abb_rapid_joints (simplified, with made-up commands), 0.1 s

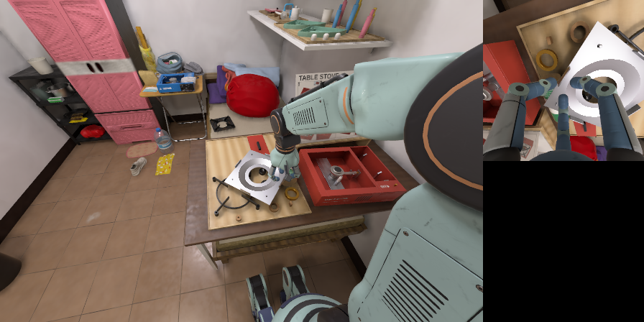R joints 0 4 115 -10 51 -38, 385 -34 120, 0 -14 -99, 71 70 -10, 26, tips 0 -21 146, 18 10 146, -19 10 147. Torso joints 161. Base. Camera 58 194 610, 65 -14 -74, -21 -98 0
MoveAbsJ [0.0,3.6,114.8,-10.0,50.9,-38.2], v10, fine, tool0;
g_MoveTo 26.0;
Set_thumb [0.0,-20.9,146.2];
Set_index [18.3,10.3,146.4];
Set_middle [-18.5,10.3,146.5];
Set_torso [161.4];
Set_base [0.0,0.0,0.0];

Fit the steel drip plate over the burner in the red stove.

MoveAbsJ [0.0,3.9,115.0,-9.9,50.2,-38.4], v40, fine, tool0;
g_MoveTo 26.1;
Set_thumb [0.0,-20.6,145.9];
Set_index [18.1,10.3,146.4];
Set_middle [-18.2,10.2,146.5];
Set_base [-0.2,0.0,0.0];
